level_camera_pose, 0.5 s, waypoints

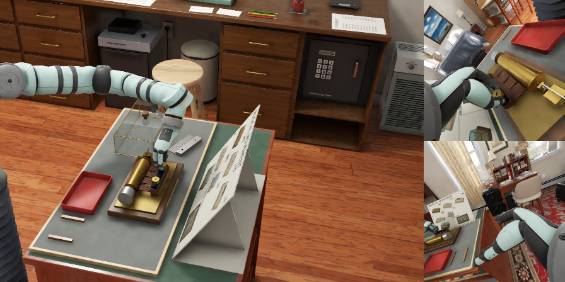R -531 881 825, 50 41 76, 81 11 -58, 81, tips 13 -10 103, 18 89 104, 3 90 105. L -114 995 1263, 0 100 0, 32 0 95, 16, tips 13 -25 105, 18 -53 105, 3 -54 105. Base. Camera 1894, 2 58 81, 100 -4 0
R367720456550541576581511442081t500500500i500500500m500500500 L471749566500600500532500595016t500500500i500500500m500500500 B500500500

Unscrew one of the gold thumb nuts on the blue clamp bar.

L471749565500600500465500594001t501485495i500507498m501504498
